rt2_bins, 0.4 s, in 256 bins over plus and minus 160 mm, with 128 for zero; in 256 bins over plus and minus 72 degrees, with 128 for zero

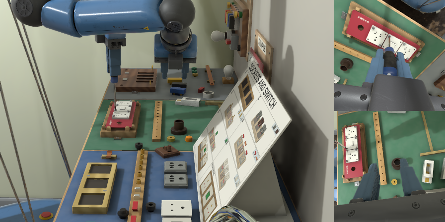R 509 -175 181, 0 67 -75, 100 0 -1, 37. L 348 -39 148, 0 0 -100, -31 95 0, 22. Base. Camera 487 -1382 510, 0 94 -34, 100 0 1

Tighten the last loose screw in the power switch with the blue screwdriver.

0 128 128 128 128 128 128 155 128 127 135 129 128 193 254 128 128 128
